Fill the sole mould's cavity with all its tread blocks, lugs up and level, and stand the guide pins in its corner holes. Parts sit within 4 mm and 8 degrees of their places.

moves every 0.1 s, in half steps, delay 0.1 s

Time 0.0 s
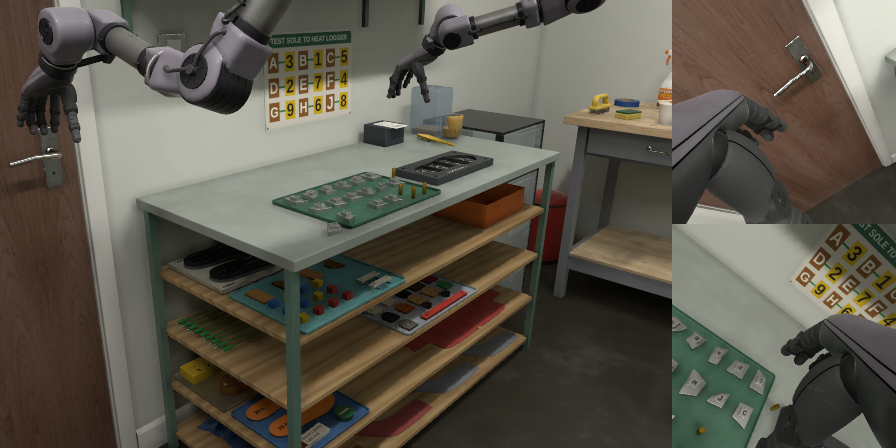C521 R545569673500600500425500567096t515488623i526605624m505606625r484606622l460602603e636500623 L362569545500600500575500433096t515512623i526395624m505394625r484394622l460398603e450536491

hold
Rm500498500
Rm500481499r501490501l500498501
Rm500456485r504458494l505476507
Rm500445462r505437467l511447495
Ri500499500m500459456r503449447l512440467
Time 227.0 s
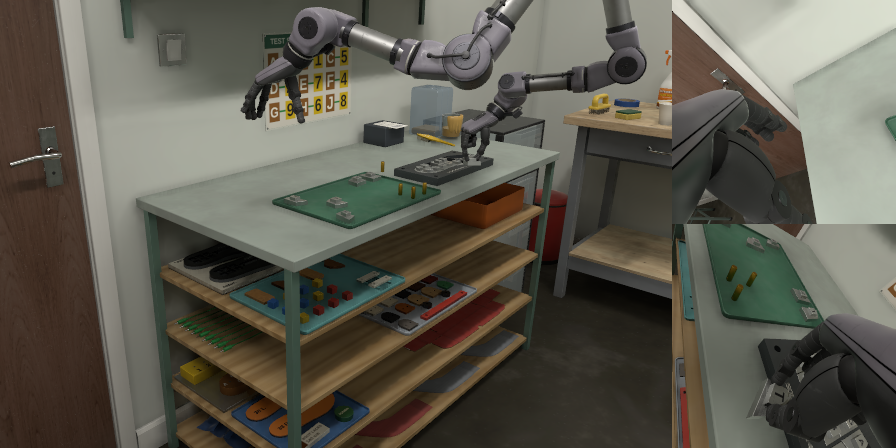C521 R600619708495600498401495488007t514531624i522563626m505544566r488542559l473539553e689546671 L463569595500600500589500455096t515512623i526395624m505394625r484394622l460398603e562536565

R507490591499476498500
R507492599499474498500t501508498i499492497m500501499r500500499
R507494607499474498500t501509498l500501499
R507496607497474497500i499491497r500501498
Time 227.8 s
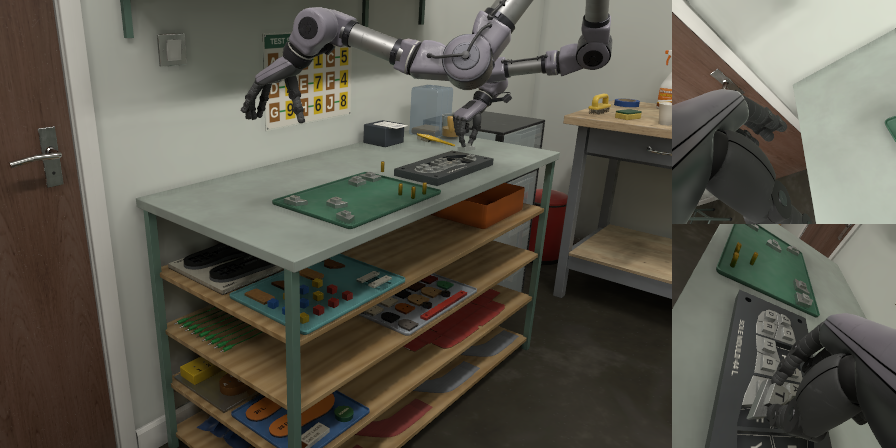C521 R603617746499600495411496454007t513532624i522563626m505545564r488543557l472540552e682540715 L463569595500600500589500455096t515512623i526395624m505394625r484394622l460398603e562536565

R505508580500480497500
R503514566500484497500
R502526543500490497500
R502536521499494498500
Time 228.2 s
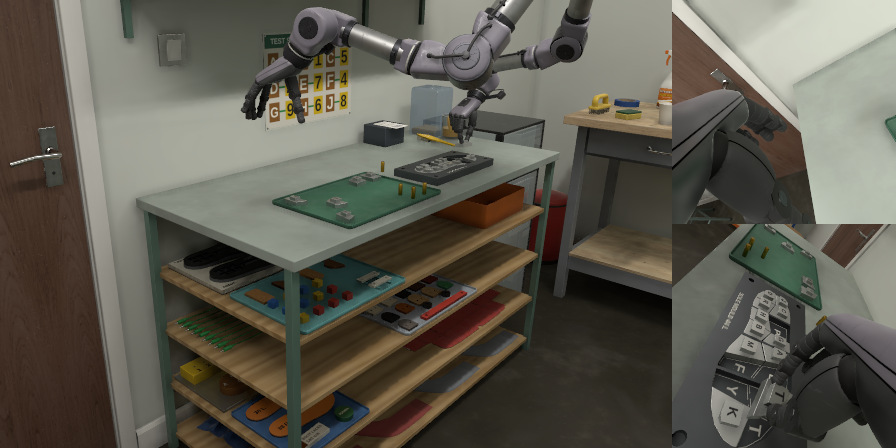C521 R604619763500600494419497442007t513532624i522563626m505545563r488542556l472540551e667536727 L463569595500600500589500455096t515512623i526395624m505394625r484394622l460398603e562536565

R501536504
R500526500
R500514500
R502506499502500499500t502507499i499492498
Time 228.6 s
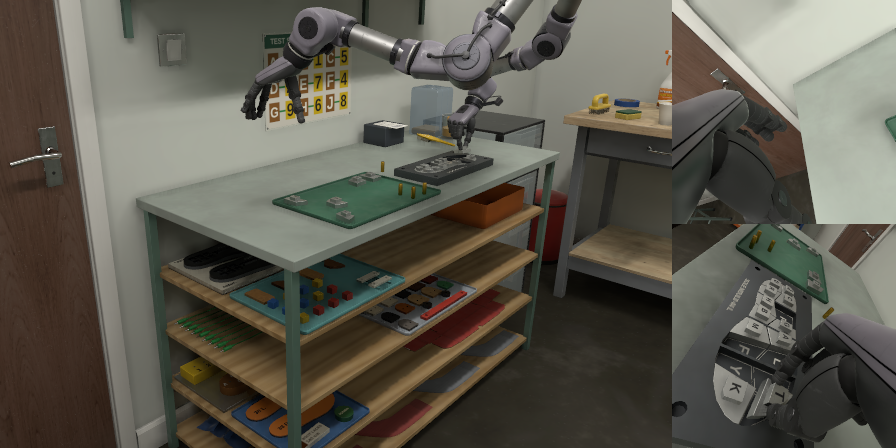C521 R604625766501600493420496439007t514532624i522563626m505545563r488542556l472540551e656535729 L463569595500600500589500455096t515512623i526395624m505394625r484394622l460398603e562536565

Rt502505499i500495499m500500501r500500501l500500501
Ri500494499m500500503r500499502l500499502
Rr500499503
Rt501505499m500499503l500499502
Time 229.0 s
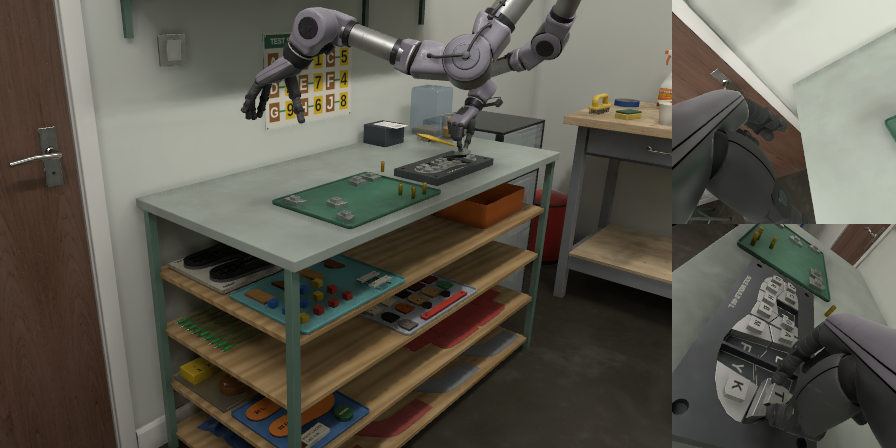C521 R604626766501600494420497439008t514531624i522564626m505544564r488542557l472540552e655535728 L463569595500600500589500455096t515512623i526395624m505394625r484394622l460398603e562536565

hold
Rt501506499r500500501
hold
R498504501501500502500t501507498
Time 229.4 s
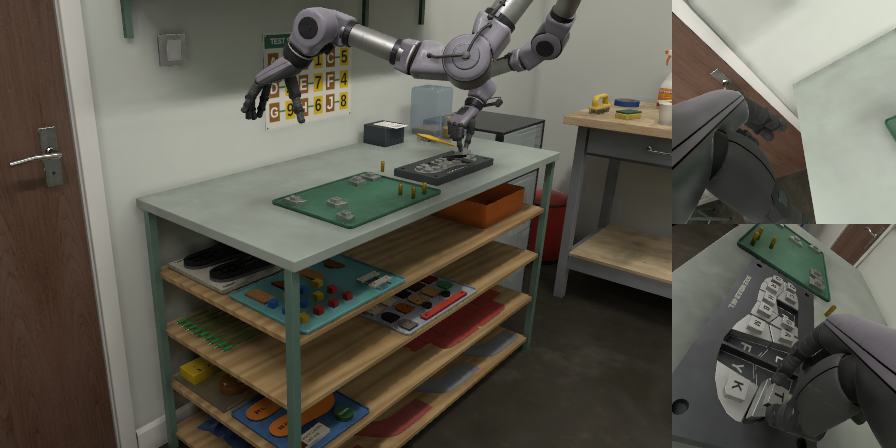C521 R604626766501600494420497439007t514531625i522563626m505544567r488541559l473539554e655535728 L463569595500600500589500455096t515512623i526395624m505394625r484394622l460398603e562536565

R498508501i500494498
R498508501501500502500i499493498m500501499
R498504501r500500499
R498502501l500500499
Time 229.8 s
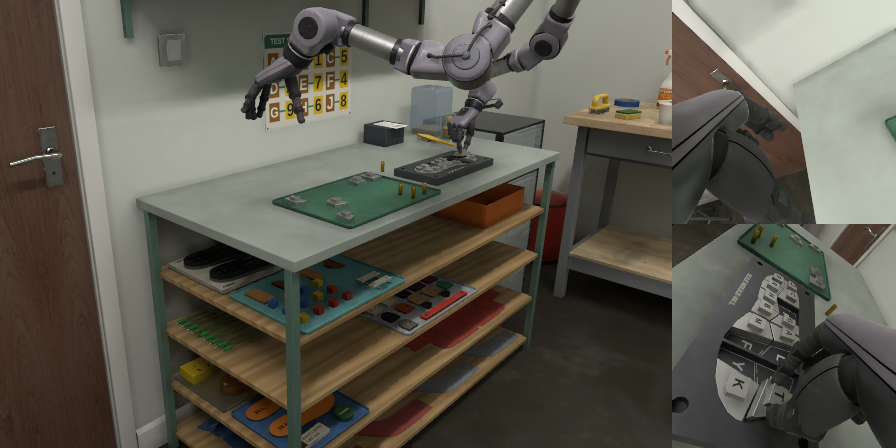C521 R604627766500600495421497439007t514531624i522563626m505544567r488541560l473539554e654535728 L463569595500600500589500455096t515512623i526395624m505394625r484394622l460398603e562536565

R500502500
R501502502
R501502502
R498502501
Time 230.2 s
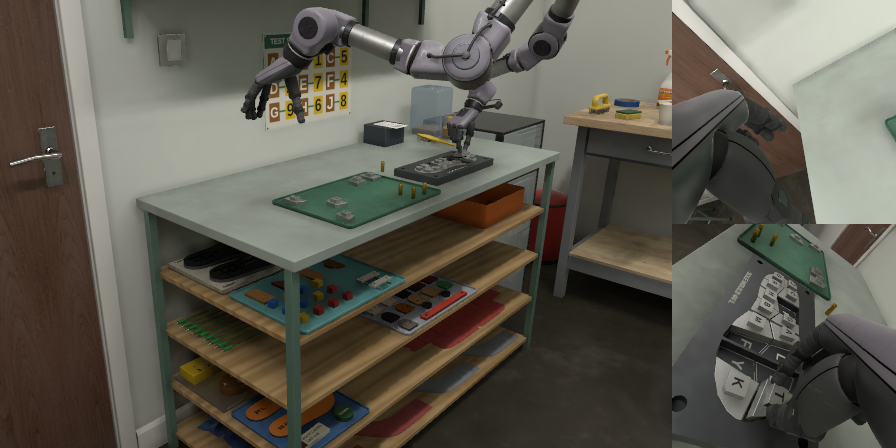C521 R604628766500600495421497439008t514531624i522563626m505544566r488541559l473539553e653535729 L463569595500600500589500455096t515512623i526395624m505394625r484394622l460398603e562536565

R500504500503500503500
R502506499505500503500
R506504498507500505500
R502502499
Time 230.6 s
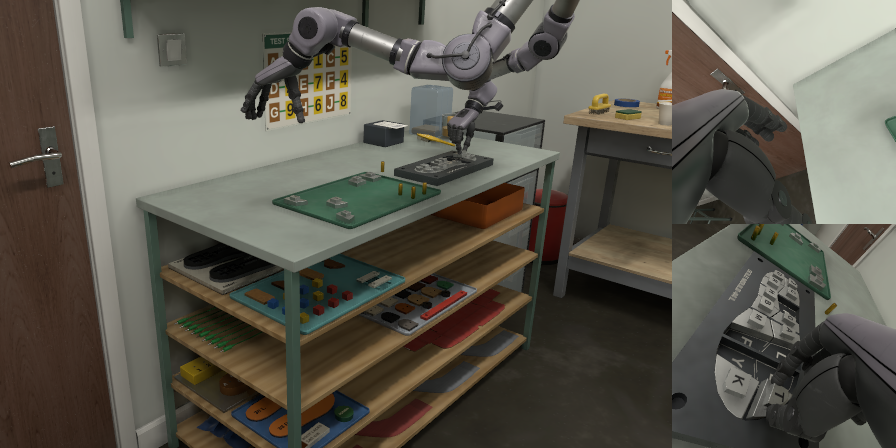C521 R604629766499600496421497439008t514531624i522563626m505544566r488541559l473539553e654535728 L463569595500600500589500455096t515512623i526395624m505394625r484394622l460398603e562536565

hold
hold
hold
R503502497505500503500t501508498i499492497m500500499r500501499l500501500
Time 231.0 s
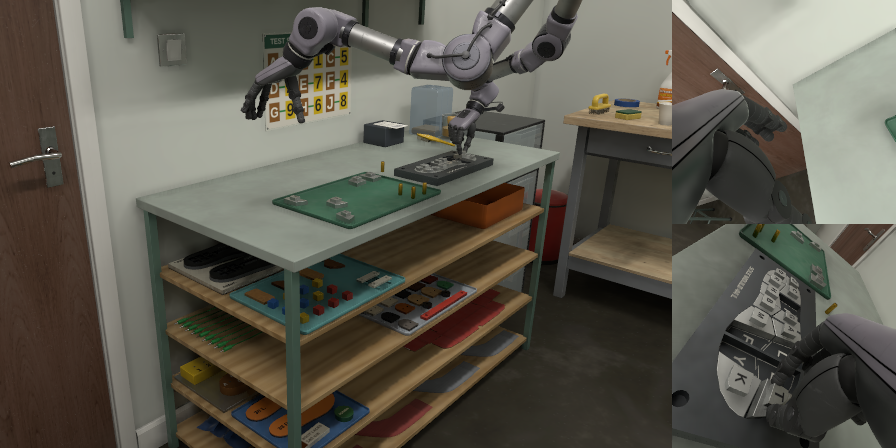C521 R604629766497600498421497439008t514531624i522563626m505544566r488541559l473539553e656536727 L463569595500600500589500455096t515512623i526395624m505394625r484394622l460398603e562536565

R503504497508500506500l500501499
R506504498508500506500m500500499
R503502500507500505500t502509498m500500499r500500499
R503504500m500500499
